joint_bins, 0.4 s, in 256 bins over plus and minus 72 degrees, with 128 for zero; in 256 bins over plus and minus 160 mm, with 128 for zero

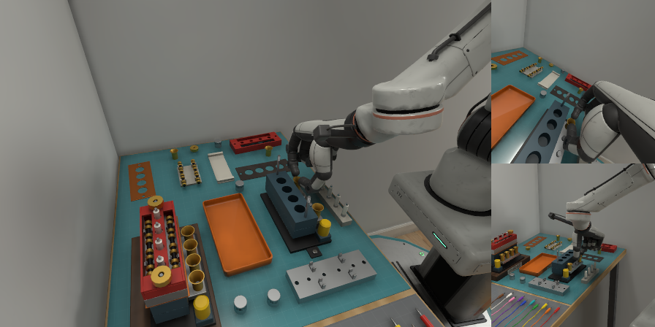R joints -19 -1 126 -68 75 107, 514 -10 58, 16 -3 -99, 16 -99 6, 5, tips 25 47 155, 26 82 157, 9 64 90, -15 61 80, -31 59 73. Torso joints 415. Base. Camera 713 451 462, -13 -80 -59, -99 15 1

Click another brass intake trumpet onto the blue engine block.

128 130 129 128 126 131 0 128 132 126 129 124 126 128 128 128 127 128 127 128 128 128 128 128 128 128
